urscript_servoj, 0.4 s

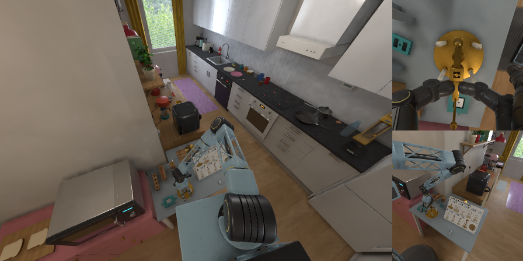R joints 18 96 40 113 55 -50 97, 462 195 140, 4 -2 -100, -96 -26 -3, 4, tips 0 -17 159, 30 95 177, 0 11 160, -30 103 174. Torso joints 986. Base. Camera 17 183 1337, 66 -17 -73, -25 -97 0
servoj([0.3066, 1.6813, 0.6916, 1.9767, 0.9672, -0.8779, 1.6983])
rq_move(248)
set_thumb([0.000, -0.017, 0.159])
set_index([0.030, 0.095, 0.177])
set_middle([0.000, 0.011, 0.160])
set_ring([-0.030, 0.103, 0.174])
set_torso([0.986])
set_base([0.000, 0.000, 0.0000])

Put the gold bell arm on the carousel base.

servoj([0.3069, 1.6844, 0.6893, 1.9745, 0.9633, -0.8774, 1.6994])
rq_move(255)
set_thumb([0.000, -0.008, 0.153])
set_middle([0.000, -0.002, 0.153])
set_ring([-0.030, 0.108, 0.170])
